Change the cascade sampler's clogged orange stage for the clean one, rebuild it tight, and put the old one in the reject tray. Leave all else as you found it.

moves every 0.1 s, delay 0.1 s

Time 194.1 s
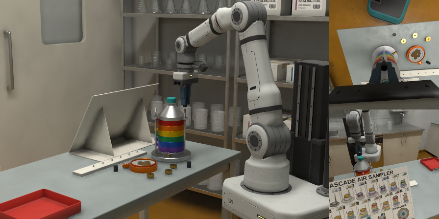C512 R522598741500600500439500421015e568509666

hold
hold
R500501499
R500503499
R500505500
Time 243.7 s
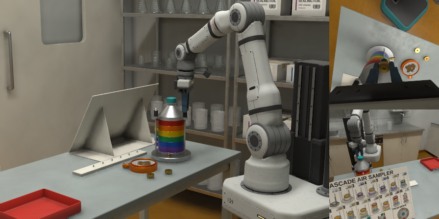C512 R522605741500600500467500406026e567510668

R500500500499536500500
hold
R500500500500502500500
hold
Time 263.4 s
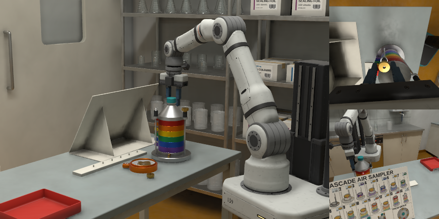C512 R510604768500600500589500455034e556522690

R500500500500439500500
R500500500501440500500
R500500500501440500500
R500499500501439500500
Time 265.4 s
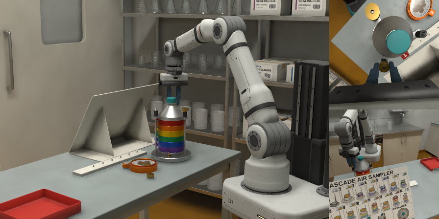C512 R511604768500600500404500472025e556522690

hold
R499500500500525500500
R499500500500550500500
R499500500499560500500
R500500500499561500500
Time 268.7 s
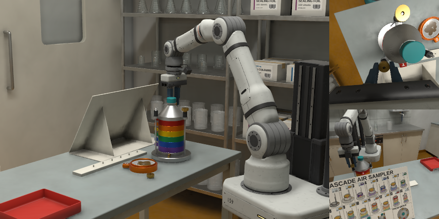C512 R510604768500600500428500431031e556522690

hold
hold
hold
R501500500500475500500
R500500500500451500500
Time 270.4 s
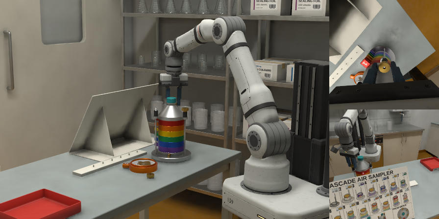C512 R510604768500600500595500531033e556522690

R500500500500440500500
R500500500501440500500
R500499500501439501500
R500500499500439500500
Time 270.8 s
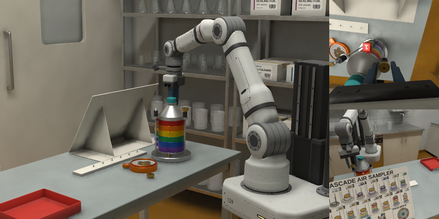C512 R510604768500600500536500593033e556522690

R500500500500439500500
R500500500501439500500
R500500500501440500500
R500500500501440500500
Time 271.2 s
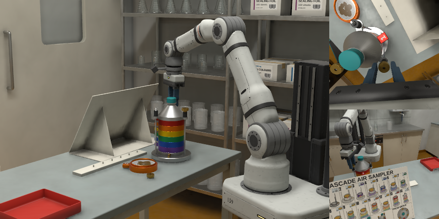C512 R510604768500600500449500586033e556522690

R500500500500439500500
R500499500500439500500
R500500500500439501500
R500500500501444501483
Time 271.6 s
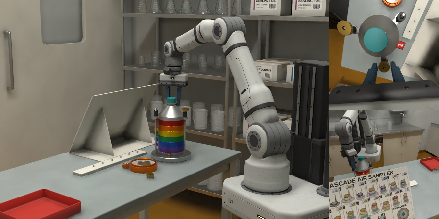C512 R510604768500600500401500515033e556522690

R500500500501464500500
hold
R500500500500498500500
hold
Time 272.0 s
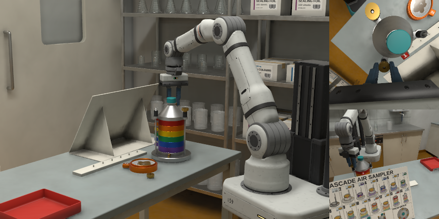C512 R511604768500600500404500472026e556522690

hold
R499500500499525500500
R499500500499550500500
R499500500500560500500
R499500500500561500500
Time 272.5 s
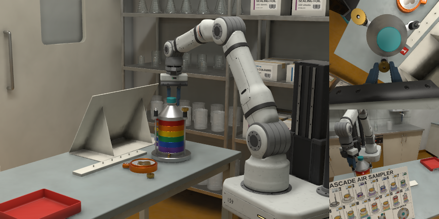C512 R511604768500600500400500506026e556522690

R500500500500561500500
R500500500499561500500
R500500500499561500500
R500500500499561500500
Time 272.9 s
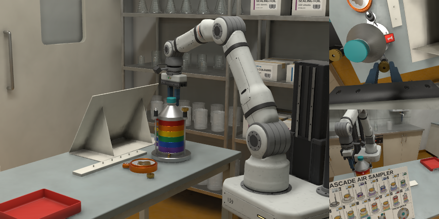C512 R511604768500600500442500582026e556522690

R500500500499561500500
R500500500499561500500
R500500500499560500500
R500500500499560500500
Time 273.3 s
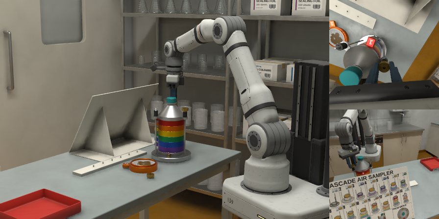C512 R511604768500600501528499596026e556522690

R500500500499561500500
R500500500499561500500
R500500500499561501500
R499500500499561501500
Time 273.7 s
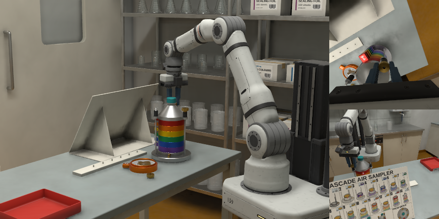C512 R511604768501600501592499539026e556522690

R499500500499561501500
R499500500499560501500
R499500500499560501500
R499500500500561501500
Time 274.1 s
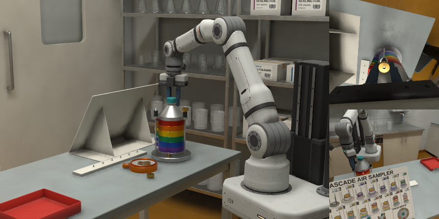C512 R511604768501600500588500453026e556522690

R499500500500561500500
R499500500500561500500
R499500500500561500500
R499500500499561500500
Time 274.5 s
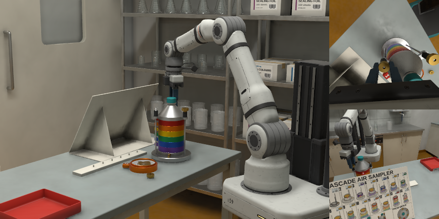C512 R511604768500600500518500402026e556522690

R499500500499560500500
R499500500499556500500
R499500500499536500500
R499500500500514500500
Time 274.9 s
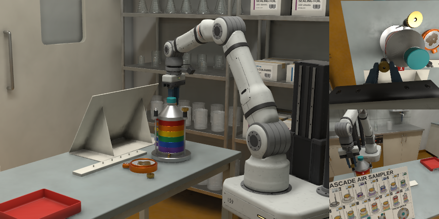C512 R511604768500600500437500422026e556522690

hold
hold
R499500500500499501510
hold
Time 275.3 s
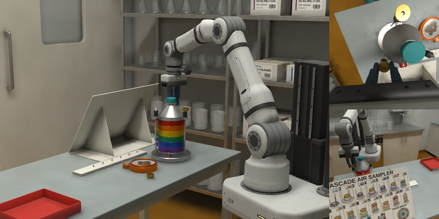C512 R511604768500600500428500431026e556522690

hold
hold
R501498500
R501489500
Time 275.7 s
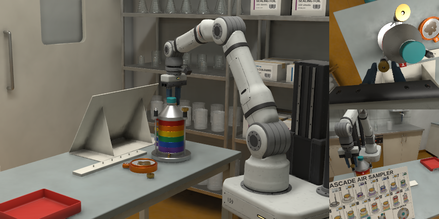C512 R510604768500600500428500430036e556522690

R499477499500498500500
R492466493500488500500
R484462486500476500504
R477469475500461500500
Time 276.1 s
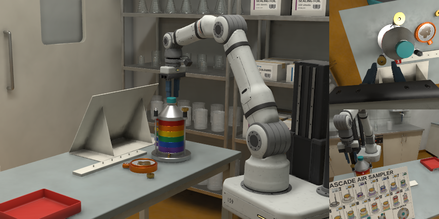C512 R508594766500600500437500422036e556521688

R475482466500450500500
R478499460500444500500
R482511457501444500500
R486522455500444500500
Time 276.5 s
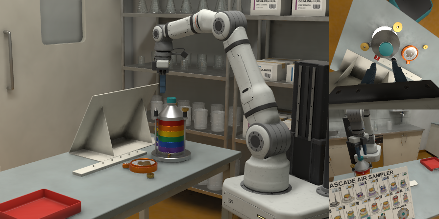C512 R499589752500600500505500400040e555517680

R489530453500444500500
R492536453500446500500
R494538453500448501500
R495539454499449500500
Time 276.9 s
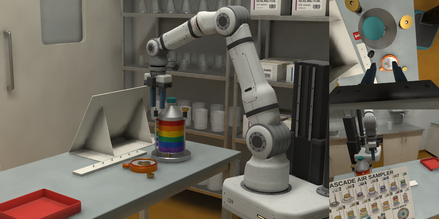C512 R494602732500600501576500435040e556513670

R495540454500449500500
R494540454500448500500
R494539453500448500500
R494539454499449500500
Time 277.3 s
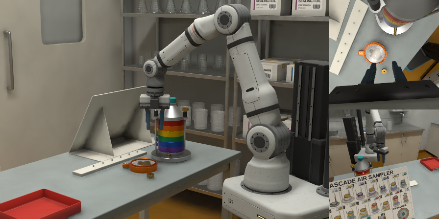C512 R492619712500600501600500506040e555512664

R495539454499449500500
R495537456500451501500
R495535460500455501500
R497529472500469500500
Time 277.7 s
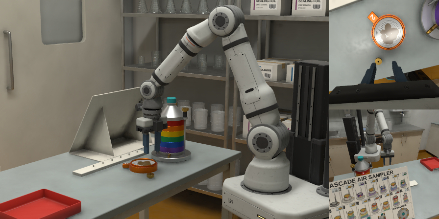C512 R489635693500600501570500571040e550513660

R498522485500484500500
R500512495499494500500
R500504499
hold
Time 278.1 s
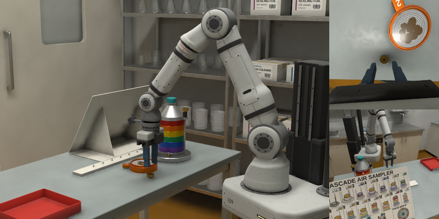C512 R489643687500600500552500585040e545515660

R500500500500500500500
R500502500500500500496
R500511500
R500522500
R500526501
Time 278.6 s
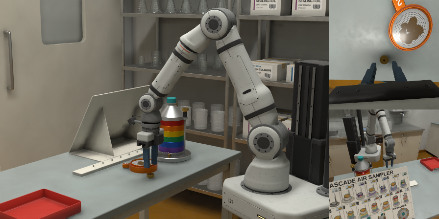C512 R489645687500600500552500585036e543515661

R500524500
R500514500
hold
hold
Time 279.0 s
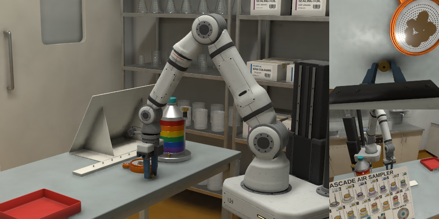C512 R489655687500600500552500585036e537519664

R501499500500500500480
R500500500
R500500500
hold
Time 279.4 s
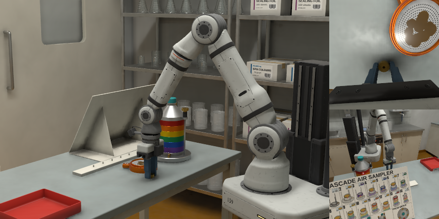C512 R489654687500600500552500585027e537519664

hold
hold
R500490500
R500479501500499500500
R501467505500493500500
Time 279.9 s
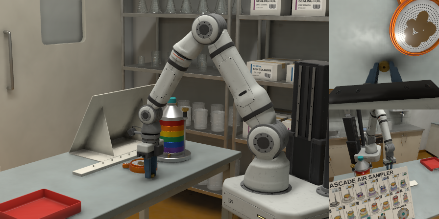C512 R489653687500600500552500585026e538519664

R501462513500483500500
R501460526500467500500
R502462537500453500500
R503464542501447500500
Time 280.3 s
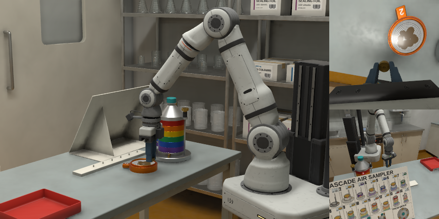C512 R489638693500600500528500596026e547514661

R503465543501445500500
R503464542501444500500
R502465543500444501500
R502465542500445501500
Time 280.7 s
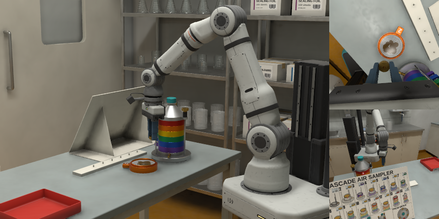C512 R490623711500600500451500587026e553513664

R502465542501445500500
R503464542502445500500
R503465542501445500500
R502468541500447500500
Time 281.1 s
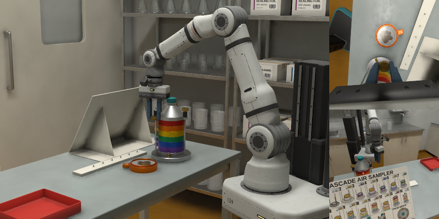C512 R491607729500600500403500525026e554513670

R502474537500452500500
R502490525501466501500
R501506513501481501500
R500509505
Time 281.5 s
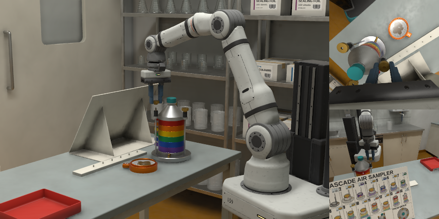C512 R492597744500600500408500460026e553516676

R500504502500498500500
hold
hold
R499500499
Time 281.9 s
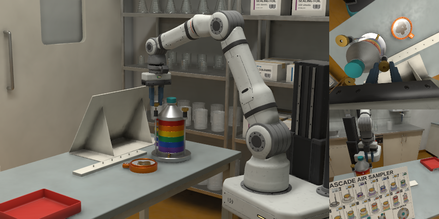C512 R493600745500600500411500454026e552517678

R499501499
hold
R500503500
R500504500
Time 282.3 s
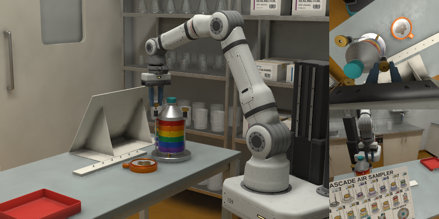C512 R492600745500600500411500454026e552517678

R500505500
R500505500
R500505500
R500505500
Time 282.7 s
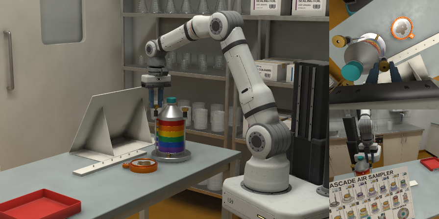C512 R492602745500600500411500454026e552517678

hold
hold
R500502500500525500500
R500502500500549500500
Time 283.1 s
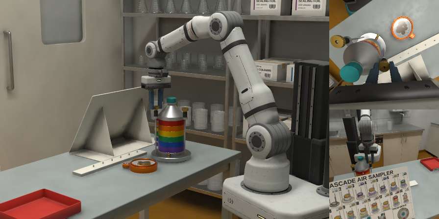C512 R492603745500600500411500454026e552517678

R500502500499560500500
R500502500499561500500
R500502499499561500500
R500502499499561499500
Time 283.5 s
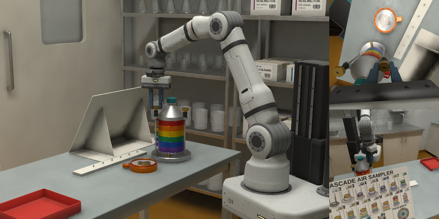C512 R492603745500600500405500530026e552517678

R500502499499562499500
R500502499499562500500
R500502499499561500500
R500502499499561500500
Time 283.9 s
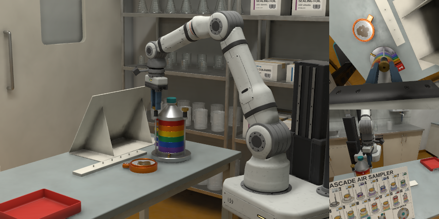C512 R493603745500600501464499593026e552517678

R500502499499562500500
R499502499498562500500
R499502499498561500500
R499502499499561500500
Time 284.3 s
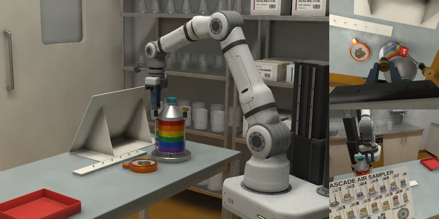C512 R493603745500600501550499587026e552517678

R499502499499562501500
R499502499499562501500
R499502499499561500500
R499502499499561500500
